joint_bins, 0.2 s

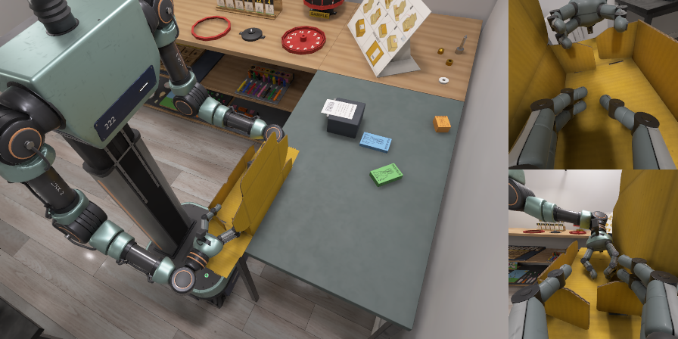R joints -8 5 78 95 -87 -25, 356 -42 900, 6 100 -3, 99 -6 9, 67, tips 0 -41 146, 12 44 147, -12 44 148. L joints -2 1 83 60 -88 -26, 384 47 841, -4 -85 -52, -95 19 -25, 18, tips 0 18 145, 12 -16 146, -12 -17 147. Torso joints 811. Base. Camera 718 -388 1764, -33 49 -81, 90 42 -11

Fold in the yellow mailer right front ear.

129 128 127 128 128 127 162 128 124 127 128 130 128 128 130 128 128 128 128 128 128 128 61 128 128 128 128 128 128 128 128 128 128 128 128 128
